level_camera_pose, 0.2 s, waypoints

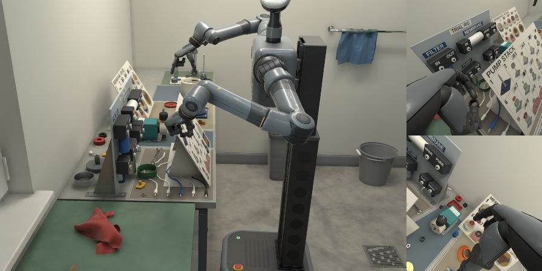R -91 626 2176, 1 100 0, -99 1 -15, 71, tips 17 -13 122, 29 105 123, 6 44 75, -13 40 67. L -68 683 1515, 18 95 27, 88 -3 -47, 6, tips 17 -30 107, 25 -60 109, 6 -45 64, -13 -42 57. Base. Camera 949, 1 41 91, 100 -1 0
R477656794501600500401501485071t500500500i500500500m500500500r500500500 L483671629518595527588497453006t500500500i500500500m500500500r500500500 B500500500

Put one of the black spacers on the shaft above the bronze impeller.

R477657794i499500500 L480657632513594531595497468000t502493497i500507496
